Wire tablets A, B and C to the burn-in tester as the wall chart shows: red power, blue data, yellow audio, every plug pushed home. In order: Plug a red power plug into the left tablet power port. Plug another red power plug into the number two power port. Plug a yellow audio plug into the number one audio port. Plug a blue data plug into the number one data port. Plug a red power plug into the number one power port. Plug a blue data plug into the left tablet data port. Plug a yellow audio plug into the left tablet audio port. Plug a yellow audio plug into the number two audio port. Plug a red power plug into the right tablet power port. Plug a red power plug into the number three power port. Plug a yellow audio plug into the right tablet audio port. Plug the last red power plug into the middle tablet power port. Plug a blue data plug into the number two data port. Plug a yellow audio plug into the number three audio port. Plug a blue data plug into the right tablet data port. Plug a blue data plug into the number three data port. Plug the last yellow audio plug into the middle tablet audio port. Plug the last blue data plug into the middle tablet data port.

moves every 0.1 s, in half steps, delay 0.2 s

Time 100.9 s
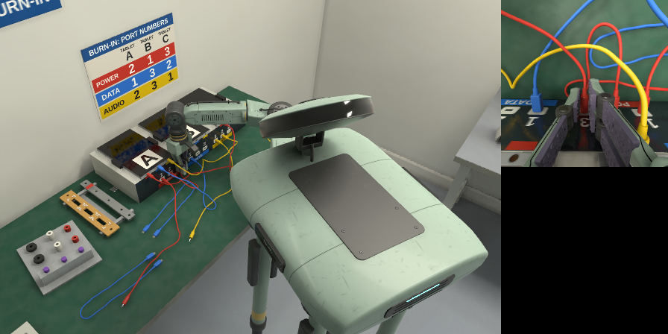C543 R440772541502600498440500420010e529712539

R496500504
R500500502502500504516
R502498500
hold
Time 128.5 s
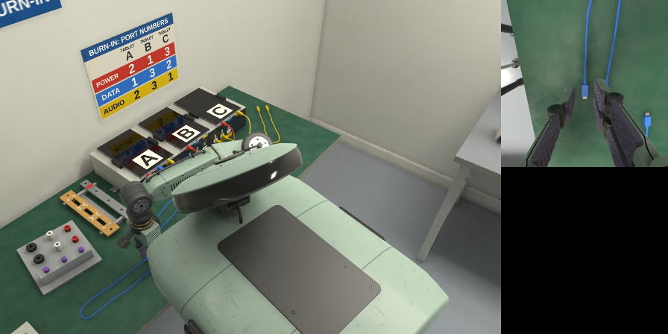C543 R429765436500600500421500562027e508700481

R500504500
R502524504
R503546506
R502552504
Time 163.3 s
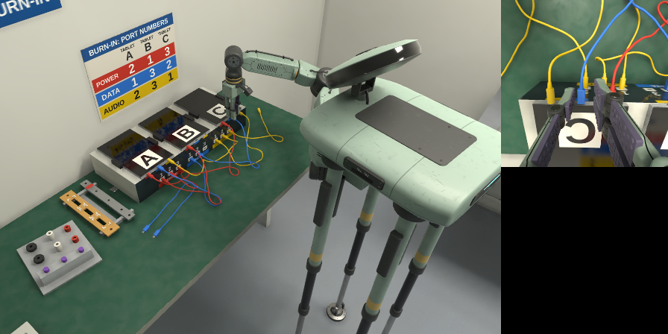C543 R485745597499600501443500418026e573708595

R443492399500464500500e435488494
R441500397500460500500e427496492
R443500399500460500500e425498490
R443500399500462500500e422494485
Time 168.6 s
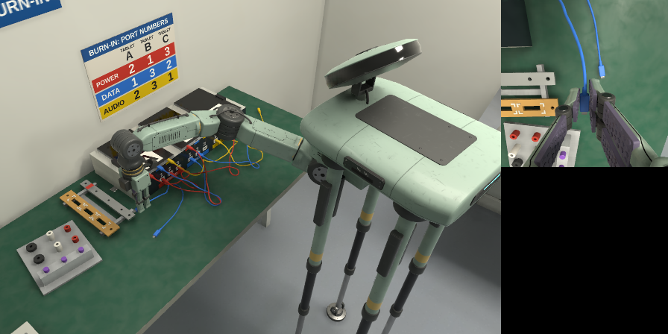C543 R417746473500600500574500433012e485707525

R500416430500532500500e512464385
R509418441502532502500e521464392
R521444488502528502500
R534478543500524502500
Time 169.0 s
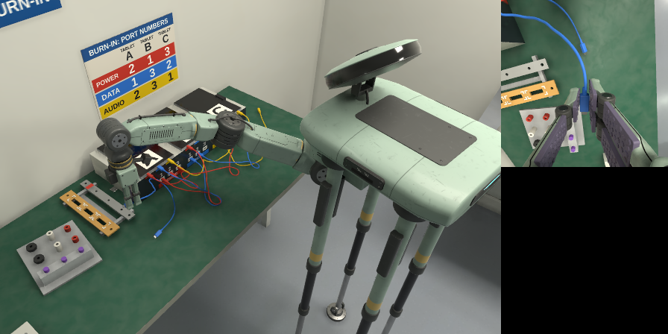C543 R416726457501600499556499417012e487698500

R539496579498526500500
R544510591498528498500e516494635
R547522598500530496500e525498632
R545528603500532496500e535504625
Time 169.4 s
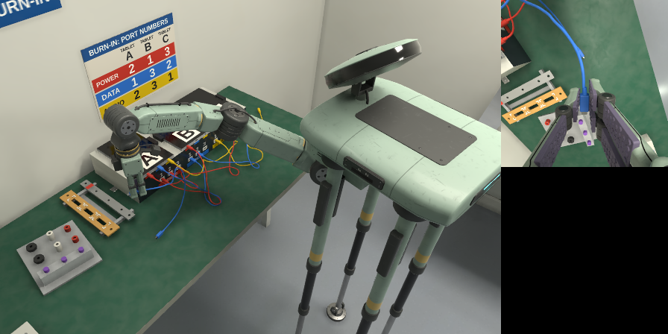C543 R424721467499600500537500407012e489695523

R543530607500532498500e540508619
R543530603500530498500e548508608
R545528599500530498500e553508598
R545528601500530498500e556510592
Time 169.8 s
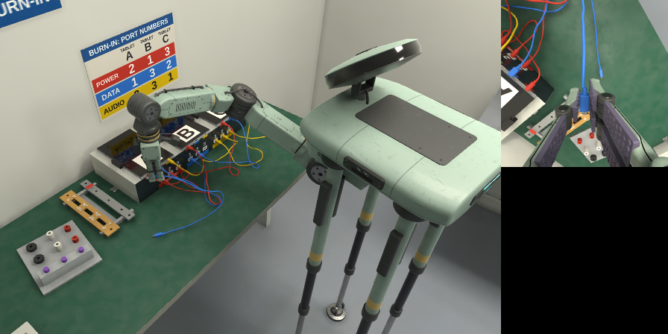C543 R433727488499600500514500401012e498696549

R545528601500530498500e560510585
R543528601500530498500e565510579
R542528597500530498500e566510571
R542526595500530498500e566512565
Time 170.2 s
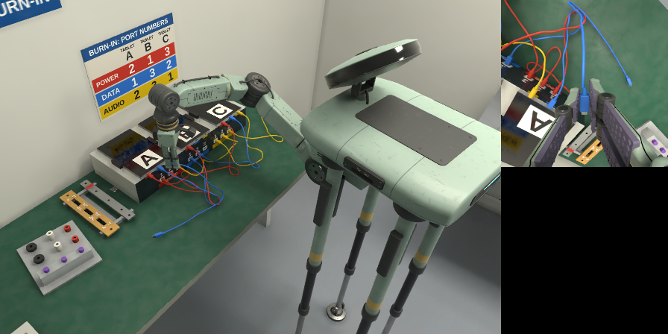C543 R443733510499600500491500400012e511698567

R540524591500528498500e567512558
R538526591500528498500e569514552
R540526593500528500500e568514546
R540524589500528500500e568514540
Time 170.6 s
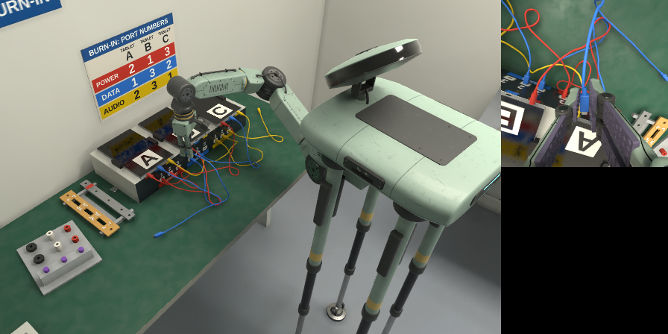C543 R452739531500600500469500405012e527701581

R538524591500528498500e567514536
R538524589500528498500e565514531
R535528583502526500500e563514527
R533538575502516500500e554524525
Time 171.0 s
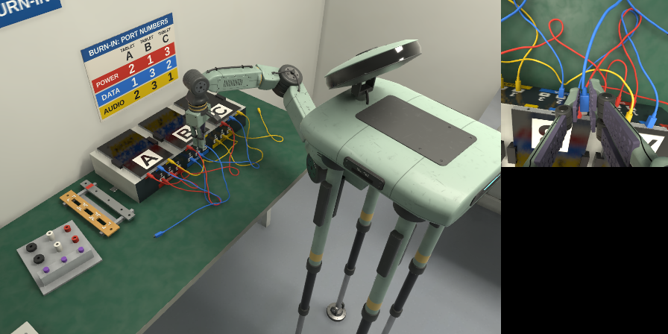C543 R460744551500600499449499414012e542704589

R528552566e544530522
R516568541500502498500e528536518
R504574518e513536513
R501572506e507536511
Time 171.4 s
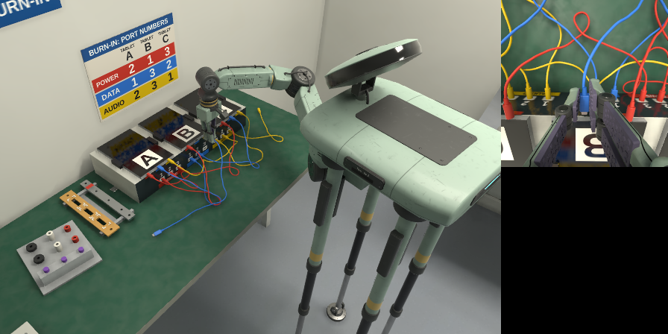C543 R467754566500600500440500420012e552711594

R498560504e501530508
R491548507e499524506
R487532509e492516503
R490516505
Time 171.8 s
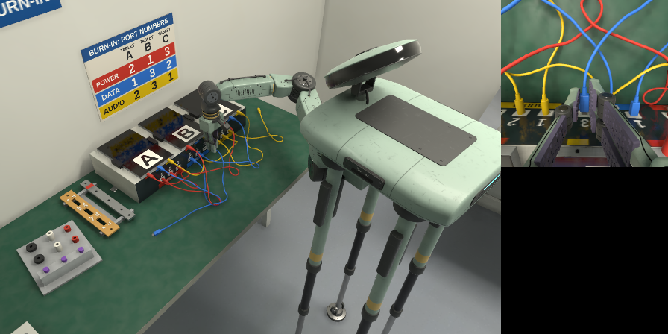C543 R467769568501600500440500420012e552717596

R496504502
hold
hold
hold
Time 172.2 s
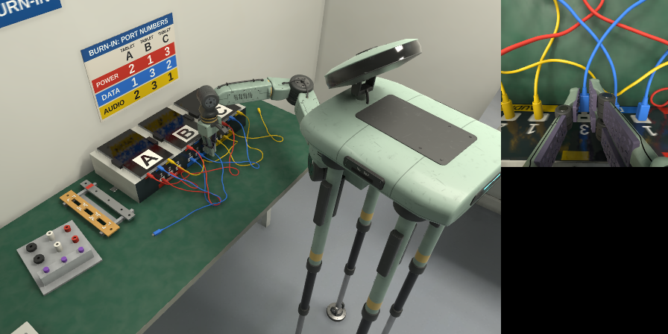C543 R465772569500600500440500420012e551718596

R498498500
R496496502
R494498505
R493500507
R493500507
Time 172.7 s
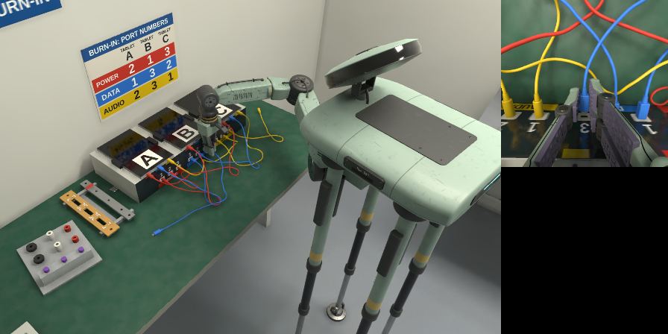C543 R464771570500600500440500420012e550718596

R493500507
R491500507
R487500509
R487500511
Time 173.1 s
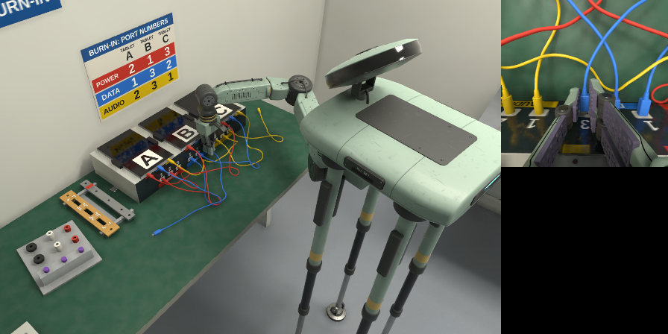C543 R464771570501600499440500420012e549719596

R487500511502500504500
R491500509
hold
hold
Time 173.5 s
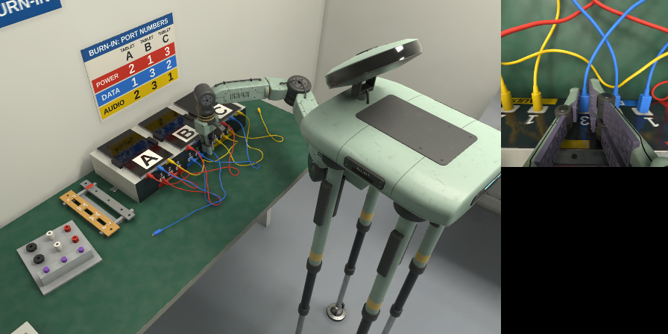C543 R462771571502600499441500419012e548719596

R496500504
R500500502502500504514
R500500500
hold
hold
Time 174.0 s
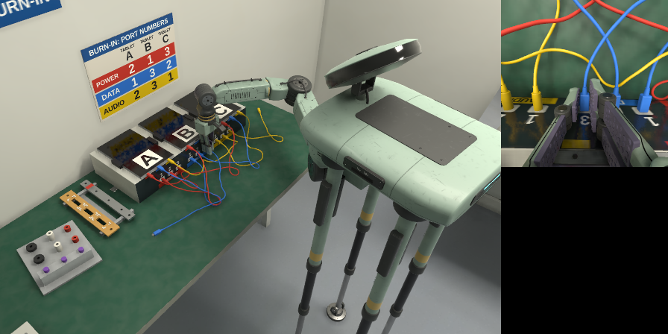C543 R462772571500600500441500420019e549719596

R502494500
R502470500
R502442498e501466492
R502422498e499456488
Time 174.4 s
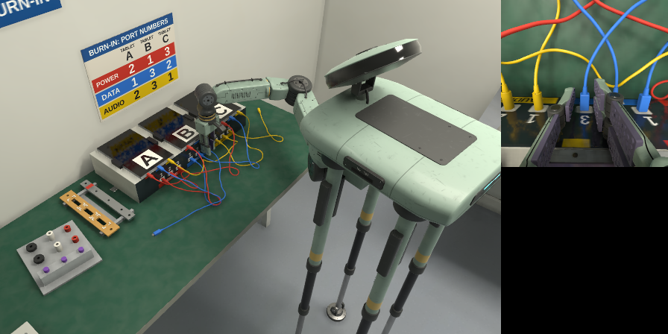C543 R463769571500600500441500420026e549718596

R504416500e499458488
R509410507e505456488
R518410523500502500500
R537438553500510500500
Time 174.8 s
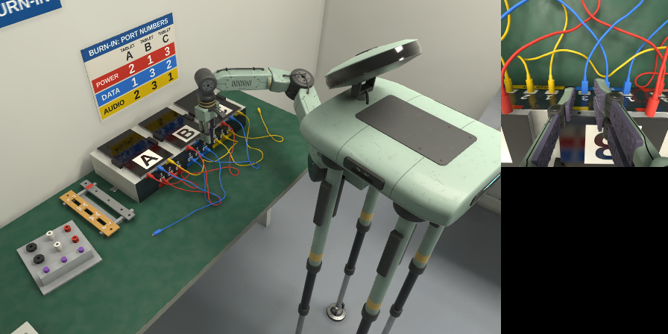C543 R464750571500600500441500419026e550708593

R553470584500518500500
R561490601500520500500e567502510
R565498607502522500500e569504508
R563502603502524500500e561504505
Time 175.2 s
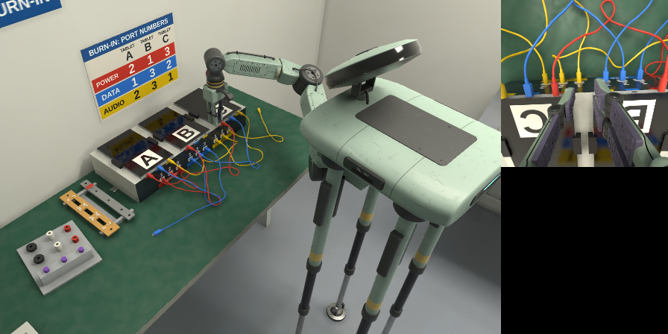C543 R474741588499600500432499426026e561706594

R561502601500524500500e554504501
R563500601500522500500e546504500
R563500603502522498500e540506499
R563500601502522498500e532504499
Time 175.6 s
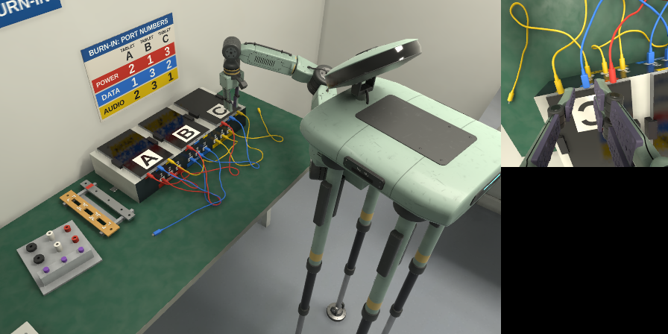C543 R488741610499600500420499440026e574707595

R563502603502524500500e528504500
R563502601502522500500e522504498
R563506603502524500500e514504499
R556522593502522500500e508512503
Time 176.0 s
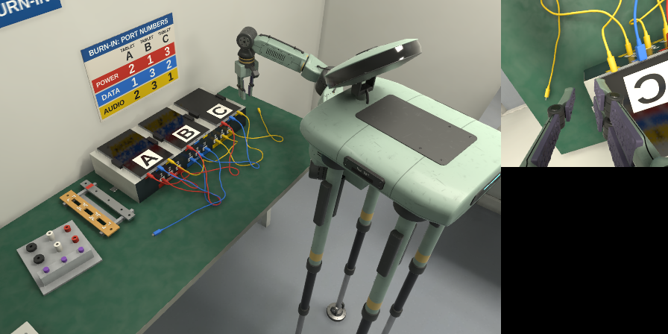C543 R502741633499600500411500454026e580709594

R549544582502522500500e508522505
R535568561502520500500e513534507
R519582534502518500500e515540509
R507582513502514500500e519538506
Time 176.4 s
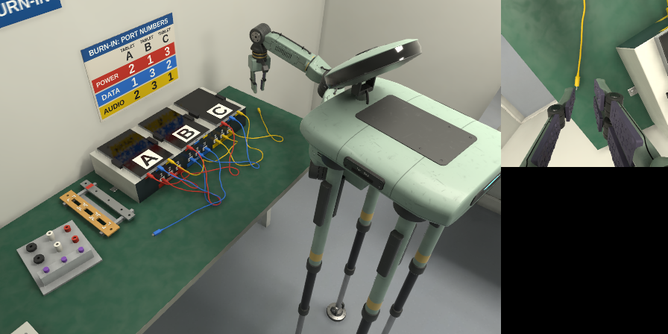C543 R513750651499600500405499470026e582713596

R500572502502512500500
R500542500
hold
hold
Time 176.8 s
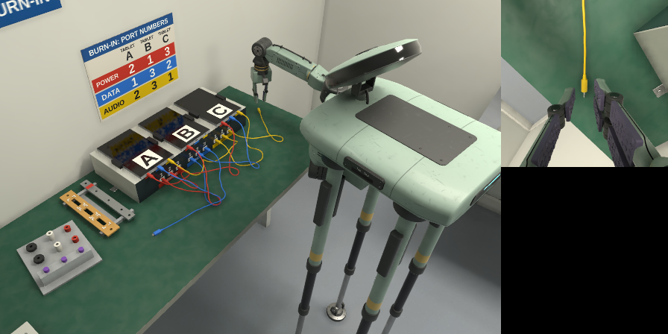C543 R514765652500600501402500478026e585720597

hold
R498526500
R498550500500502498500
R500556500
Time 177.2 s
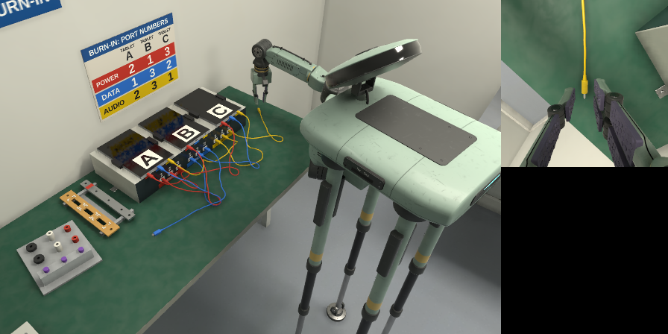C543 R514767652499600502402500478026e585721597

R500548498498500500500
R500540498e504516502
R500530500500500500474
R500518500
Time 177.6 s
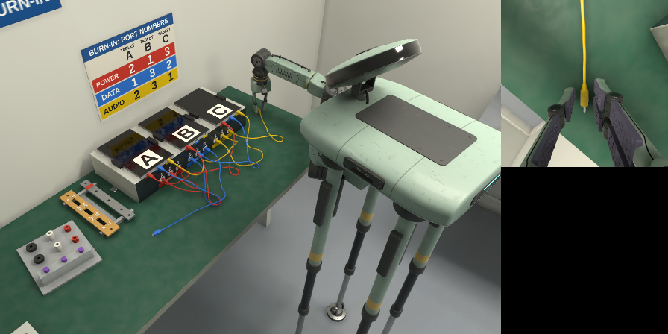C543 R514778652500600501402500479026e586727597

hold
hold
hold
hold
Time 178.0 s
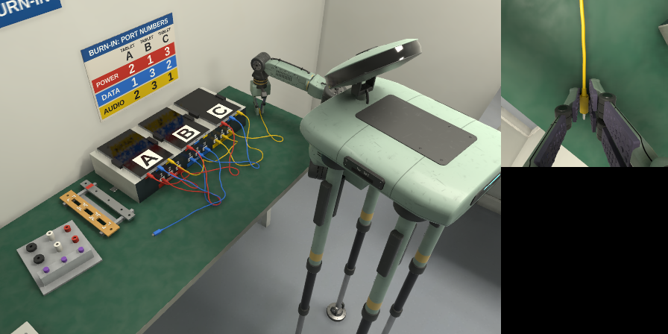C543 R514780652500600501402500479011e586728598

hold
hold
hold
hold
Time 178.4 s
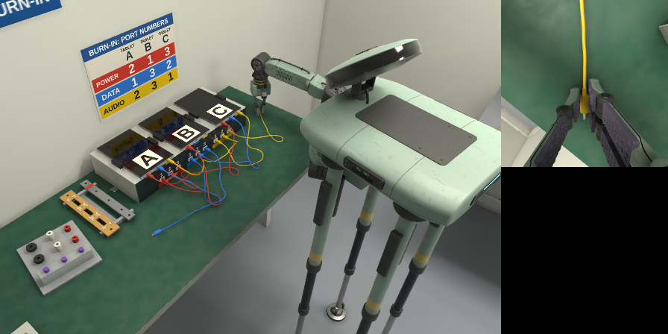C543 R514780652500600501402500479010e586728598

R500472500
R500442500498498500500
R500426500498494500500
R500422500500490500500e490458495
R502418498500488500500e489454493
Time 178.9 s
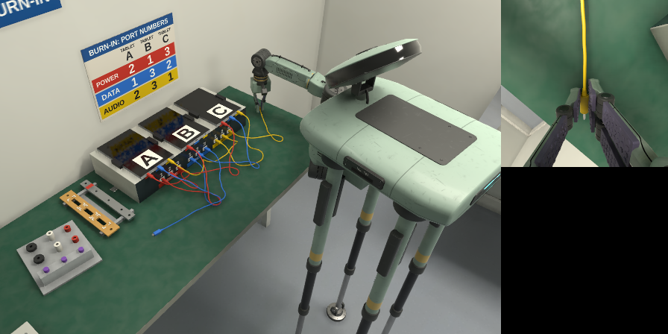C543 R514772652500600500403500478010e584723597

R504412496500486500500e489452491
R517410485500484500500
R532416471500484500500
R554438449500484500500
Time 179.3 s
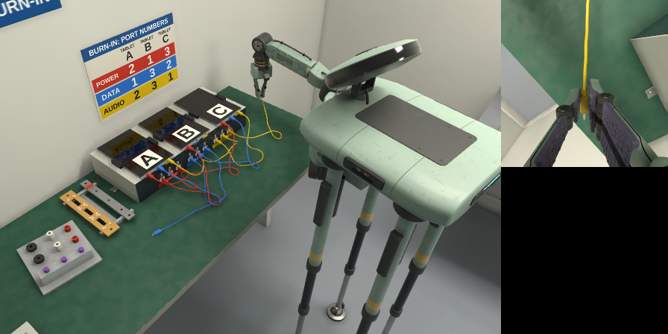C543 R515753651500600500405500468010e584713595

R566464426498482500500e589470466
R548484408498482500500e585464461
R515496394498482498500e560478469
R475502394498482498500e525490486
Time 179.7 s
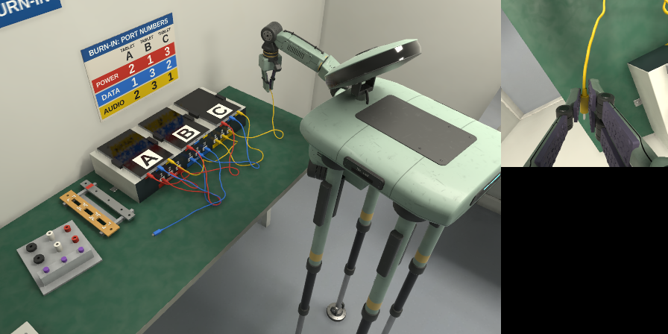C543 R526741639499600501410500456010e600706588

R448502404496482498500e492492501
R430502410496482500500e469492511
R422502414498482500500e457492514
R423502420498484500500e449490514
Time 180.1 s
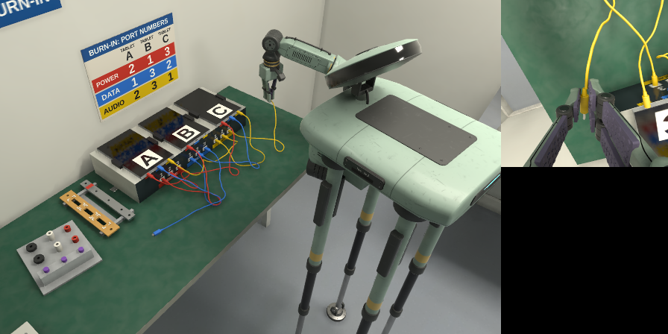C543 R520741616500600501417501444010e601704587

R421500425498484500500e443490513
R421500425498484502500e435496516
R423502424498482502500e429506518
R428500428500484500500
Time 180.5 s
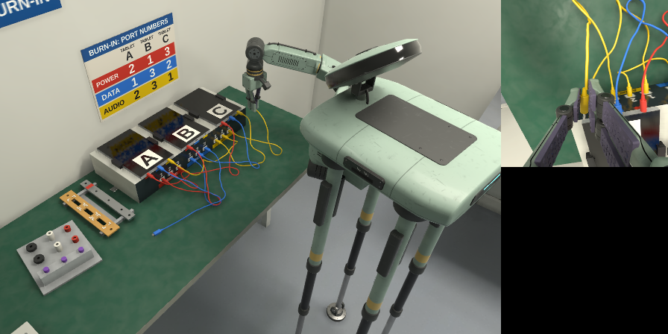C543 R503741599501600500425501434010e588702590

R425500426500484500500
R426500428500484500500
R428502432498486502500e426492498
R430508434498488502500e429490494
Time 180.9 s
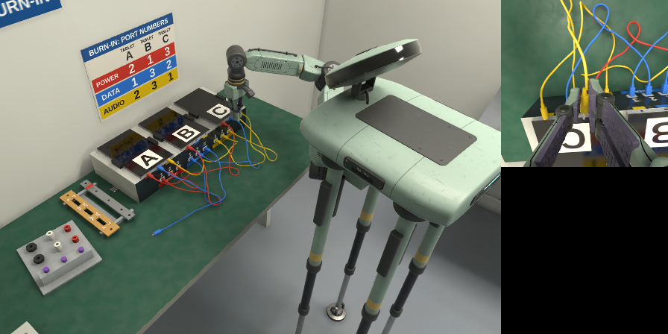C543 R486741583501600500434501425010e571701592

R437518439500492502500e433496494
R457540462e456512500
R474560482e476524506
R484556499498500500500e489526509
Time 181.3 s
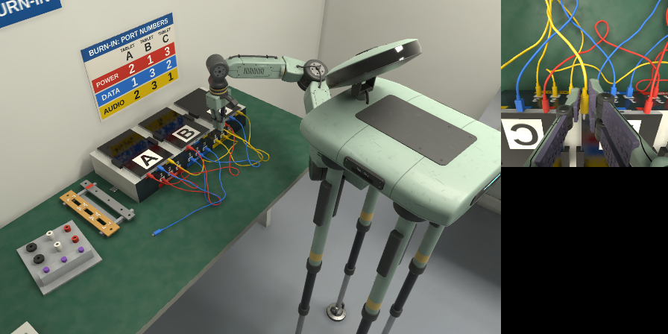C543 R472744569500600500440501420010e557701591

R487538509e491520507
R491518507e494510503
R496504502
R500500502
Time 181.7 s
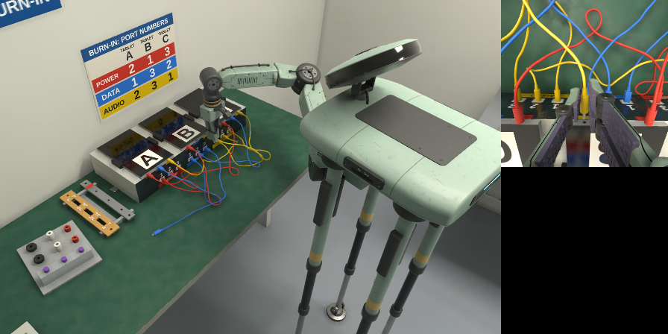C543 R468755569501600500440500420010e554705593

hold
hold
R498500500
R496500502
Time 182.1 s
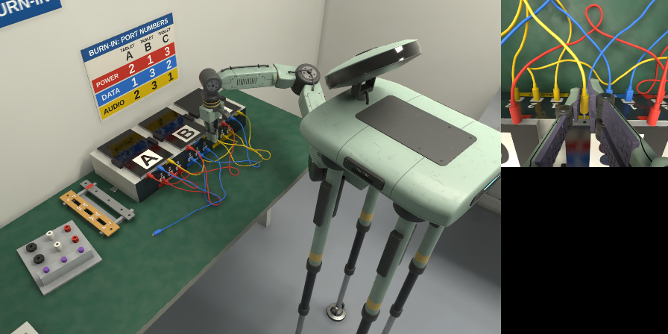C543 R468755570500600500440500420010e554705593

R494500505
R493500507
R493500507
R493500507
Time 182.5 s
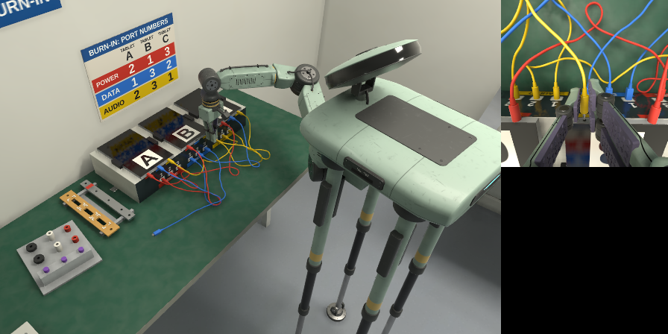C543 R467755570501600500440500420010e553705593

R491500509
R489500511
R489500511
R489500511
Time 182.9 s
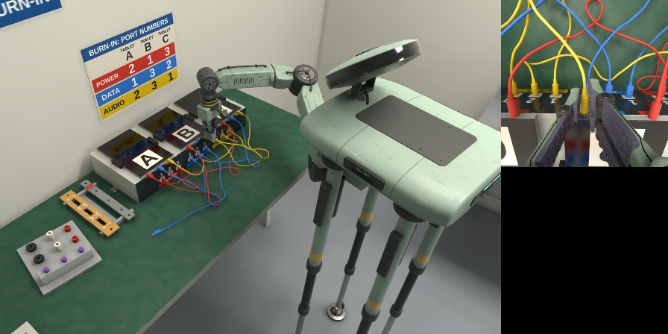C543 R465755571501600499440500420010e552706592

R487500513
R485500515
hold
hold
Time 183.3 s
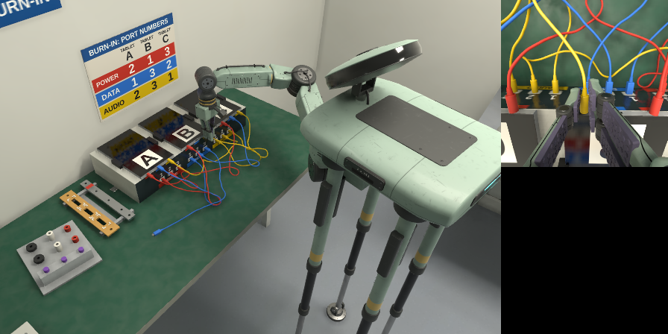C543 R464755572502600499440500420010e550706592

R497500506
R500500502502500504516
R502500502
hold
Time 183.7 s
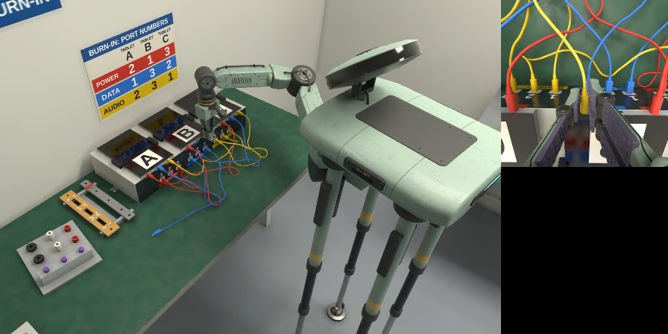C543 R464755572501600499441500420011e551706593

hold
hold
hold
R500494496
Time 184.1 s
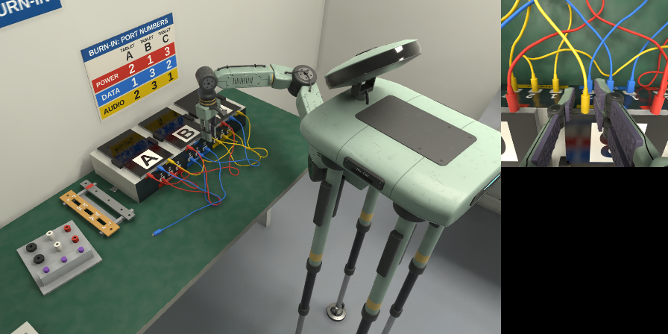C543 R464755573500600499440500420026e551706593

R496470480500498500500e493478491
R492450459502492500500
R480462425502480500500
R465484399500466500500e438490477
R458498385500460500500e425494472
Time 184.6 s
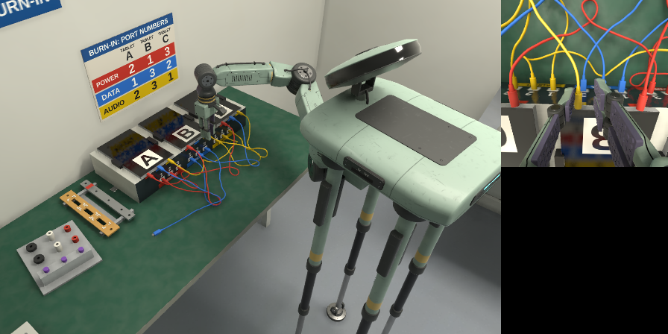C543 R463748566500600501444500417026e547702590

R460500385500458500500e423496469
R460498385500458500500e421500465
R458500387498460500500e420502459
R458502389498460502500e424502452
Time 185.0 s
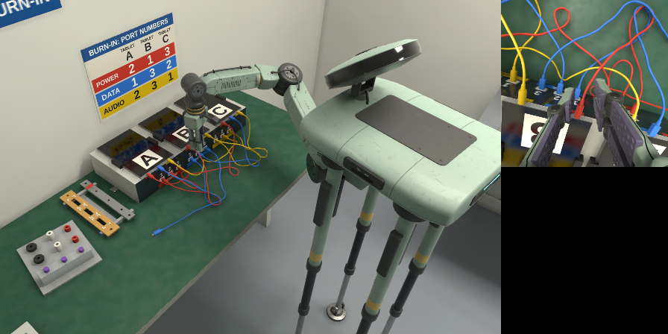C543 R454747541500600501472501404026e530701583

R460500389498460502500e423504446
R460498389500460502500e425504440
R458500385500460502500e424504432
R460502389498460502500e430506428
